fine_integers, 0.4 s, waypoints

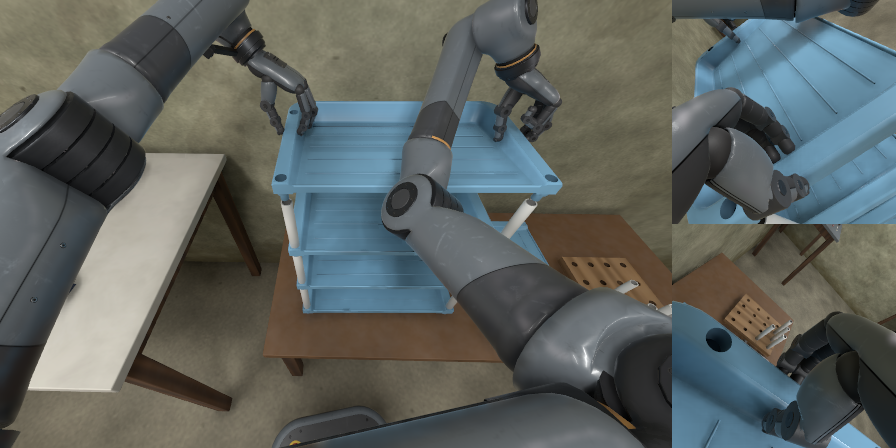R 559 -469 1087, -12 3 -99, -23 -97 0, 30, tips 15 20 123, 25 65 124, 6 67 125, -14 43 56. L 647 -9 1101, -12 2 -99, 23 97 -1, 26, tips 22 -27 123, 26 -69 123, 6 -71 123, -15 -70 120. Base. Head -10 50. Camera 126 -13 1398, 63 -11 -77, -18 -98 0
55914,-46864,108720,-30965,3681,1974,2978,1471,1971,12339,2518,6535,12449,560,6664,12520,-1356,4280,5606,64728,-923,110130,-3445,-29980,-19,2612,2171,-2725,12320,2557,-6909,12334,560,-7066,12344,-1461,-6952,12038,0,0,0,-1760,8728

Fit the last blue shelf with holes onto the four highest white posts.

56016,-46887,107758,-30944,3667,1994,1495,2378,7306,9633,2320,3752,11250,560,3926,11033,-1340,4236,5645,64956,-947,108877,-3256,-30022,-282,1125,2903,-7507,9422,2354,-4470,11428,560,-5726,11881,-1484,-6316,11909,-17,0,-4,-1768,8728
